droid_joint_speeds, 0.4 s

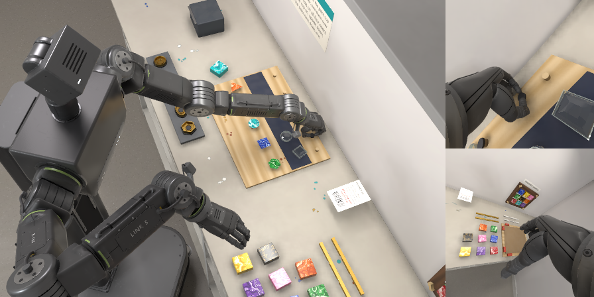R joints 144 48 -122 122 90 -68 70, 473 -165 449, 0 0 -100, 100 0 0, 81, tips 13 -10 103, 18 89 104, 3 90 105, -11 90 102, -24 88 86. L joints 39 19 3 40 5 -44 12, 639 426 9, 0 0 -100, -91 -42 0, 6, tips 15 -25 91, 15 -50 92, 6 -37 57, -8 -34 51, -18 -33 46. Torso joints 870. Base. Camera 598 -602 1531, -14 51 -85, 97 24 -2

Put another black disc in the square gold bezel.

[0.00, 0.00, 0.00, 0.00, 0.00, 0.00, 0.00, 0.00, 0.000, 0.000, 0.000, 0.000, 0.000, 0.000, 0.000, 0.000, 0.000, 0.000, 0.000, 0.000, 0.000, 0.000, 0.000, -0.02, 0.01, 0.00, 0.09, 0.00, -0.07, 0.00, 1.00, -0.001, -0.002, -0.002, 0.000, 0.000, 0.000, 0.000, 0.000, 0.000, 0.000, -0.002, -0.001, 0.000, 0.000, 0.000, 0.000, 0.000, 0.000, 0.000]
